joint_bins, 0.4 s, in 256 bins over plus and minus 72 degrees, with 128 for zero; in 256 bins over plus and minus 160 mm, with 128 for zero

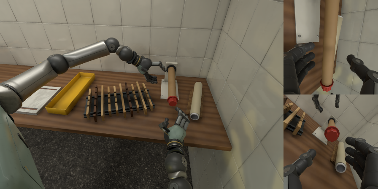R joints 15 30 -14 113 -27 -13 86, 659 -103 113, 78 63 -1, 44 -53 72, 62, tips 0 -41 145, 23 39 147, 0 39 147, -23 39 147. L joints 90 36 -74 72 -50 -3 -103, 813 126 184, 65 -49 -58, 37 -47 80, 68, tips 0 44 145, 23 -42 147, 0 -42 147, -23 -42 147. Torso joints 625. Base. Camera 206 -361 630, 55 57 -61, 72 -69 0

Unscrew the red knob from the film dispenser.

144 115 118 112 131 123 121 82 128 138 126 128 123 127 128 123 127 128 123 127 125 112 123 104 137 133 119 121 128 128 128 128 129 128 128 129 128 128 129 128 128 128 128 128
